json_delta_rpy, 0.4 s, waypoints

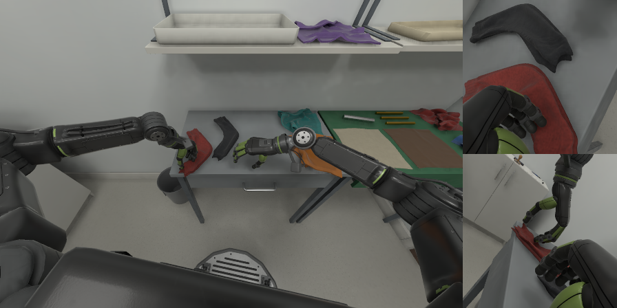R 457 23 831, 1 37 -93, 0 93 37, 62, tips 15 8 124, 21 85 126, 4 85 125, -13 86 121, -28 88 109. L 435 254 807, -24 8 -97, -91 31 26, 43, tips 15 -18 124, 21 -76 126, 4 -76 125, -13 -77 122, -27 -78 110. Base. Head 10 50. Camera 98 14 1305, 63 11 -77, 17 -98 0

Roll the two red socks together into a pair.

{"right": {"position": {"x": -0.1, "y": 0.0, "z": 0.1}, "thumb": {"thumb_x": 0.1, "thumb_y": -0.2, "thumb_z": 0.0}, "index": {"index_x": -0.1, "index_y": -0.5, "index_z": 0.0}, "middle": {"middle_x": 0.1, "middle_y": -0.5, "middle_z": 0.1}, "ring": {"ring_x": 0.1, "ring_y": -0.5, "ring_z": 0.0}, "little": {"little_x": 0.1, "little_y": 0.0, "little_z": 0.0}}, "left": {"position": {"x": -19.2, "y": 8.1, "z": -7.2}, "rotation": {"roll": -2.2, "pitch": -5.9, "yaw": 0.1}, "thumb": {"thumb_x": 0.6, "thumb_y": -0.7, "thumb_z": 0.0}, "index": {"index_x": 0.0, "index_y": 0.6, "index_z": 0.0}, "middle": {"middle_x": 0.0, "middle_y": 0.1, "middle_z": 0.0}, "ring": {"ring_x": 0.0, "ring_y": 2.3, "ring_z": 0.0}, "little": {"little_x": 0.0, "little_y": 2.1, "little_z": -0.1}}, "base": {"forward": 0.1, "left": 0.0, "turn_left": 0.0}}
